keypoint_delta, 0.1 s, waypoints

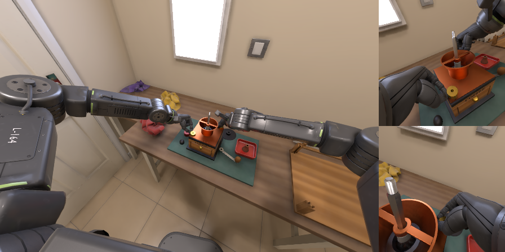R 149 445 451, -39 90 21, 46 -1 89, 0, tips 16 29 103, 14 44 104, 5 38 53, -8 36 47, -18 35 43. L 4 444 413, 37 90 -22, -52 1 -85, 0, tips 12 -34 102, 15 -43 103, 5 -38 52, -8 -36 47, -18 -35 43. Base. Camera 574, 0 71 71, 100 0 0

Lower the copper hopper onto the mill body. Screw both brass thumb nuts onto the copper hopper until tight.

R502499502500502496500502496t499509497i501490496m500500500r500500500l501499501 L502500499499499500499499500t501501502i499494502m500501510r500502508l501503507 B500500500
